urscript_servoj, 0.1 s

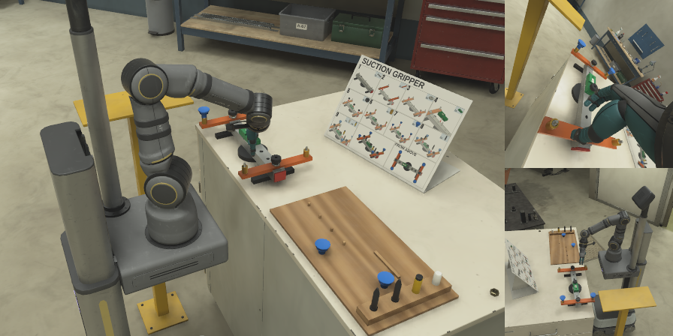R joints 30 -14 34 133 54 54 -95, 353 135 1040, 0 0 -100, 39 92 0, 46, tips 13 10 105, 20 69 105, 5 69 106. Torso joints 576. Base. Camera -215 -1050 1885, 35 74 -57, 90 -43 1
servoj([0.5288, -0.2441, 0.5922, 2.3163, 0.9365, 0.9346, -1.6504])
rq_move(109)
set_thumb([0.013, 0.010, 0.105])
set_index([0.020, 0.069, 0.105])
set_middle([0.005, 0.069, 0.106])
set_torso([0.576])
set_base([0.000, 0.000, 0.0000])

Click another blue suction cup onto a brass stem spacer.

servoj([0.6168, -0.2291, 0.4492, 2.3182, 0.8715, 1.0125, -1.7465])
rq_move(108)
set_index([0.020, 0.069, 0.106])
set_middle([0.005, 0.068, 0.106])
set_base([0.000, 0.000, 0.0001])
